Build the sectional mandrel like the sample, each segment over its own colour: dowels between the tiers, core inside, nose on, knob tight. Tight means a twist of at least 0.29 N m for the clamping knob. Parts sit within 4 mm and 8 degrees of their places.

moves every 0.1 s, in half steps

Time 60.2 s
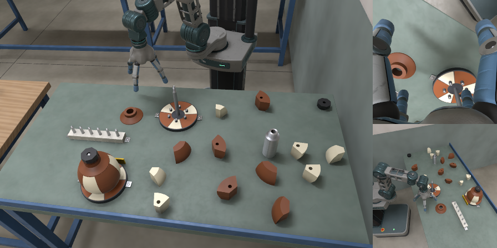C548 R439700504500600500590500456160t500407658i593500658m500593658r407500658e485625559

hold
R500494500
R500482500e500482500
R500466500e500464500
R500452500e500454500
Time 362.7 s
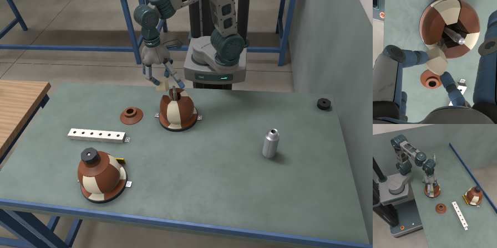C548 R459686480506600496438500421036t500472657i609500650m500526657r402500656e520606511

R505536497
R505538497
R503534496
R501522497
hold
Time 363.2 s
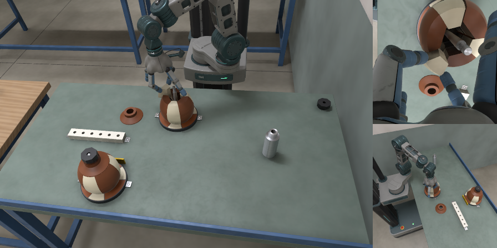C548 R460695479506600496438501421036t500472657i609500650m500526657r402500656e518606510

hold
hold
hold
hold
R504502498500502500500
R507504496
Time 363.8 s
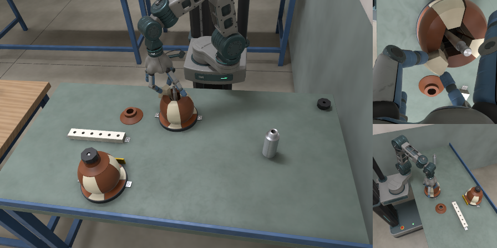C548 R461696479506600496438500422036t500472657i609500650m500526657r402500656e518606510

R508506493502502499500
R508506493
R504508495
R502508499
R500508500
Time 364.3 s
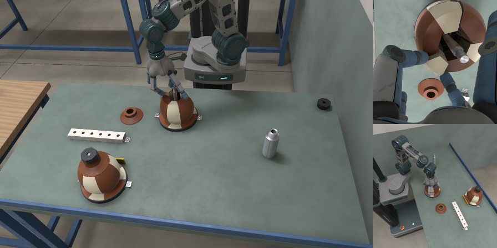C548 R462698478506600497437501422036t500472657i609500650m500526657r402500656e518606510

R500510500
hold
hold
Rm500487495
Rt500504499m500494498
Rt500499500m500501500
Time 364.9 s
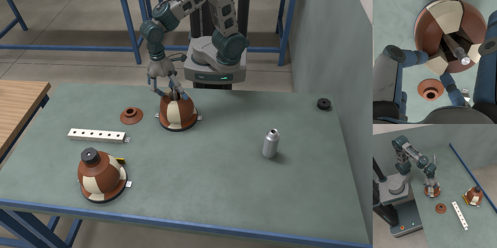C548 R462699478506600497437501422037t500471657i609500650m500527657r402500656e518606510

Rt500498500m500502500
Rt500496500m500504500
hold
Rt500499500
R500498500m500503500
R500490500m500503500
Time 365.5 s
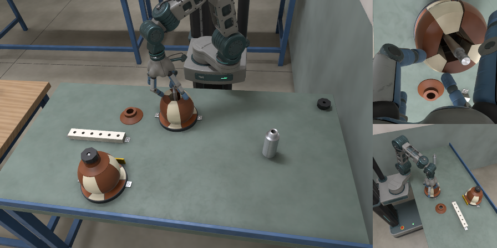C548 R462699478506600497437501422044t500468657i609500650m500530657r402500656e518606510

R500478500i504500497m500503500r492500496
R498464501t500499500i507500495r483500490
R498454501i510500492r482500489
R500450500i509500492r483500488
R499450498i508500493r488500491
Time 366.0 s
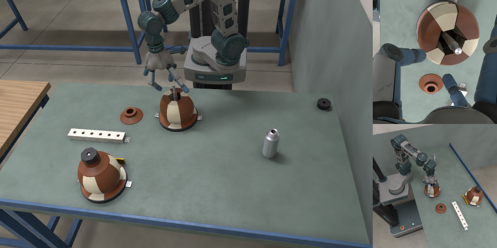C548 R462689478506600497437501422047t500467657i618500643m500533657r385500645e521606511

R500462500501502497500
R500474500i503500497r495500496
R500488500i502500498
hold
hold
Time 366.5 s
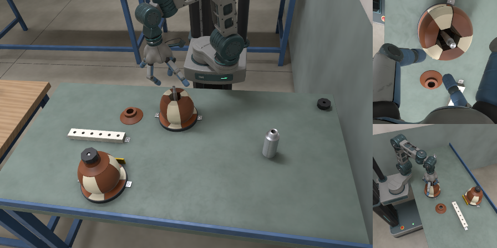C548 R462683478507600497437502423047t500467657i624500638m500533657r376500638e521605511

hold
Rt500497501i499500501m500504502r502500501
Rt500482505i492500507m500518505r509500507
Rt500463505i481500514m500539505r519500514
Rt500451500i474500516m500547501r525500516
Rt500458495i477500513m500544496r523500513
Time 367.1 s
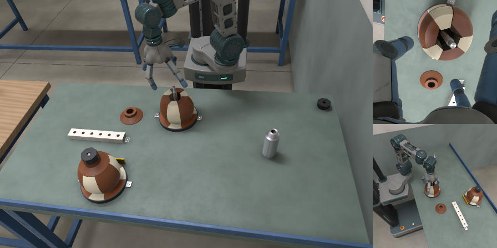C548 R462683478507600497436502423115t500431663i608500650m500566663r392500650e521605511

hold
hold
hold
hold
R508492493t500512500i487500500m500489499r513500500
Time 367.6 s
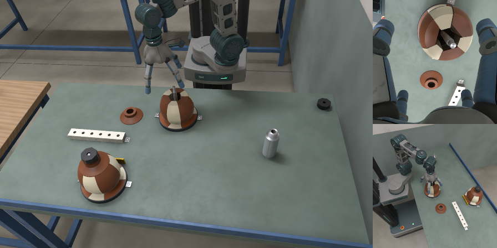C548 R462683478507600497437502423160t500407657i594500657m500593658r406500657e521605511

R518482488
R532474480501496502500t500511500i489500500m500490500r512500500
R546470471499494503500t500511500i489500500m500489500r511500500
R563466461499488503500t500512500i488500500m500489500r512500500
R575464453499482503500t500511500i489500500m500489500r512500500
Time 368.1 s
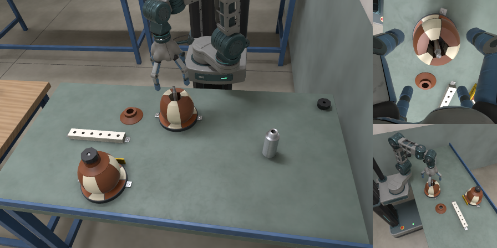C548 R472676471505600497440501420131t500426658i576500658m500576658r425500658e527605514

R585468447500478504500t500511500i489500500m500489500r511500500
R590472444500476504500t500511500i489500500m500489500r511500500
R596478442498474505500t500511500i489500500m500489500r512500500
R596486442498472505500t500511500i489500500m500489500r511500500
R596492442497472504500t500512500i489500500m500489500r512500500
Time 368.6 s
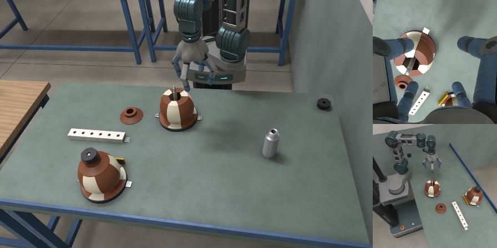C548 R496669456500600498460498409098t500443658i560500658m500560658r442500658e535605518

R596498442497474504500t500512500i488500500m500489500r512500500e520504491
R593502441497474506500t500512500i488500500m500488500r512500500e523506483
R597508443497472506500t500513500i488500500m500488500r512500500
R593514441497470506500t500513500i487500500m500487500r513500500
R593520441496472505500t500508500i487500500m500487500r513500500
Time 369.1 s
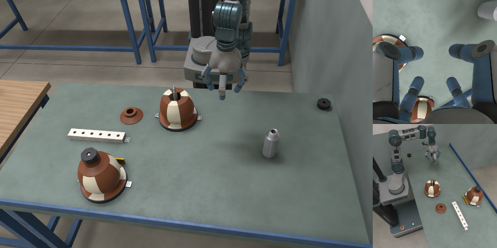C548 R522670440496600496484495401061t500463658i542500658m500543658r459500658e540606513

R594526443494472506500t500506500i488500500m500487500r506500500
R592532443494472506500i494500500m500494500r506500500
R590536444494470506500t500503499i497500499m500497499r503500499
R587542446496470505500t500506498i493500497m500493497r509500497
R582548449495472503500t500501500i498500500m500498500r502500500
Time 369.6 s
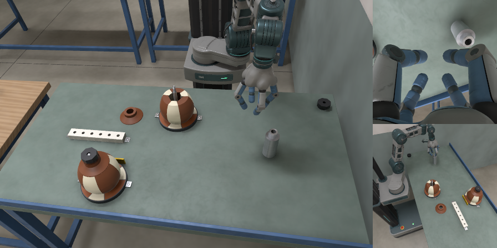C548 R546679425492599491511492401042t500471657i531500657m500531657r469500657e547610502

R572550452493474504500
R559546461492476502500t500497501
R546542471494478501500
R530534479496484500500e516516487
R516524487497490499500
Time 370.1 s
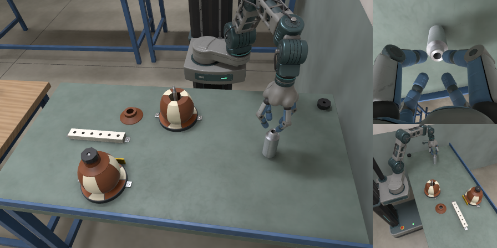C548 R561691416492599485531488406042t500469658i530500658m500531658r470500658e553616495

R506514494
hold
hold
hold
hold
R500500500
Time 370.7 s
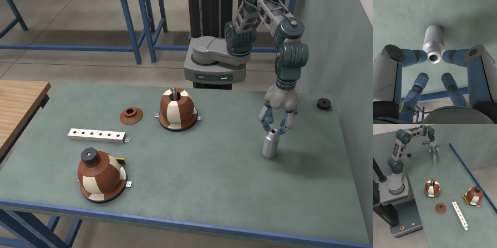C548 R562693415493598484533488406042t500469658i530500658m500531658r470500658e553616495

R500506500
R498516501
R496528502
R496534502
R498532501t500505500i494500500m500494500r505500500
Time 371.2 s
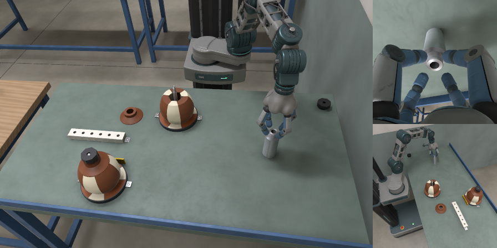C548 R562699415493599484533488406042t500469658i530500658m500531658r470500658e553617494

R498524501
R498514501t500505500i494500500m500494500r506500500
R498506501t500506500i494500500m500494500r506500500
Rt500505500i494500500m500494500r505500500
Rt500506500i499500500m500499500r501500500
Rt500509496i485500493m500485493r514500494
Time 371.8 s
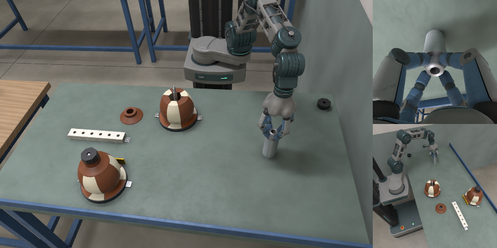C548 R562701415493598484533488406028t500477659i524500659m500524659r476500658e553617493

Rt500517490i472500483m500472483r527500484
Rt500524485i463500475m500462475r537500476
Rt500523486i464500476
Rr535500477
Ri465500477
hold
R499496498
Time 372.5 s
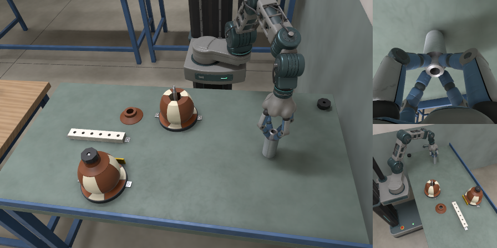C548 R561702415493599485533488406025t500479657i522500657m500522658r478500657e553617493

hold
hold
hold
R499482503
R497466504
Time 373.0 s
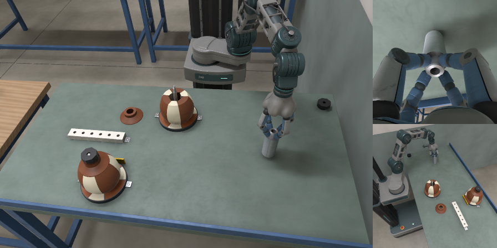C548 R561700415493599484533488406025t500479657i522500657m500522658r478500657e553617493

R490446507
R480428513501502502500
R460416524501504502500
R446412534500504500500
R428416543500506500500
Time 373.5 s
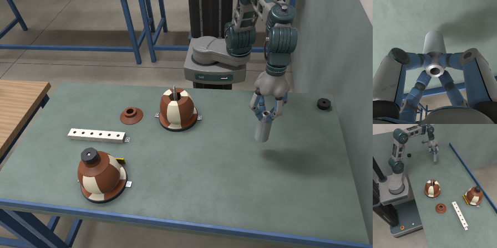C548 R552680421492598484531487406025t500479657i522500657m500522658r478500657e549612501

R420422550500506500500
R413430554501506502500
R408438557501506502500e482486546
R406446557503506501500
R405452560503506501500
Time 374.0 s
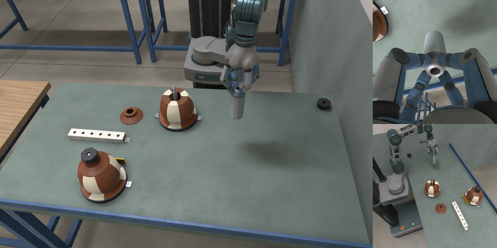C548 R529663435491598485526487404025t500479657i522500657m500522658r478500657e542606515

R401458560501508502500
R397464562501508502500
R397470562501508502500
R397476562502506499500
R395482563502506499500t500521488i465501477r535501477
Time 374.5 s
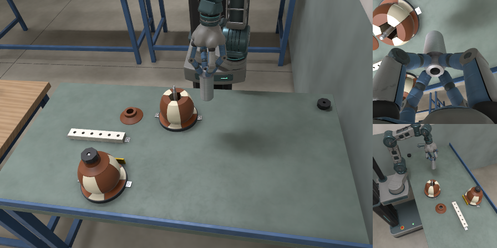C548 R502654452491598485520487403025t500479657i522500657m500522658r478500657e538605523

R395488561501508502500
R403492557501508502500
R415496553500506500500e464518517
R421502547500506500500e455524522
R424504545502506499500
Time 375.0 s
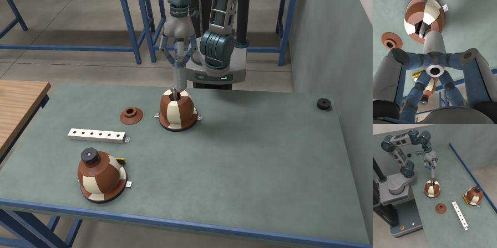C548 R478653466489598486514487402025t500479657i522500657m500522658r478500657e531609528

R447502536502504499500
R465502523500504500500
R478500514
R489500506i465501477r535501477
R498498501i465501477r535501477
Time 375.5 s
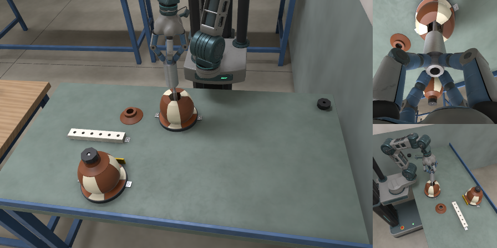C548 R472654470489598486512488402025t500479657i522500657m500522658r478500657e525611530

Ri465501477r535501477
Ri465501477r535501477
R501500502i465501477r535501477
R503504501501500497500i465501477r535501477
R501508502500500496500i465501477r535501477
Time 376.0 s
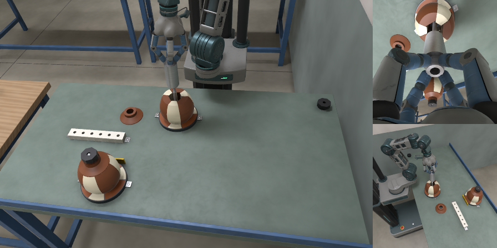C548 R472655470490599487512488401025t500479657i522500657m500522658r478500657e524611531

R499508503i465501477r535501477
R499508503i465501477r535501477
R503508501i465501477r535501477
R500510500i465501477r535501477
R498508501i465502477r535502477
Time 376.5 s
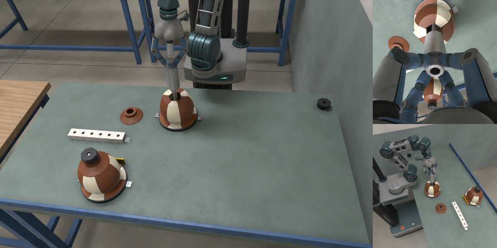C548 R472658471491599486512487402025t500479657i522500657m500522658r478500657e518612535

R500508500i465502477r535502477
R501508502i465502477r535502477
R500508500i465502477r535502477
R500508500i465502477r535502477
R500508500i465502477r535502477
